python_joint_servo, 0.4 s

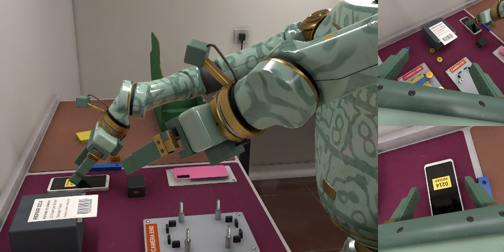R joints 72 27 -68 82 57 -84 -100, 684 -163 42, 64 -2 -77, -4 -100 0, 82. L joints -13 130 14 124 135 -7 156, 527 219 243, 60 -55 -58, -72 -69 -10, 110. Torso joints 279. Base. Camera 578 759 487, -15 -92 -36, -99 16 0
right.servo_j([1.260, 0.472, -1.183, 1.439, 0.989, -1.465, -1.740])
right.gripper.move(0.082)
left.servo_j([-0.222, 2.261, 0.248, 2.160, 2.362, -0.126, 2.714])
left.gripper.move(0.110)
torso.move(0.279)
base.move(0.000, 0.000, 0.000)

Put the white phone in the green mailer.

right.servo_j([1.227, 0.465, -1.199, 1.412, 0.937, -1.407, -1.747])
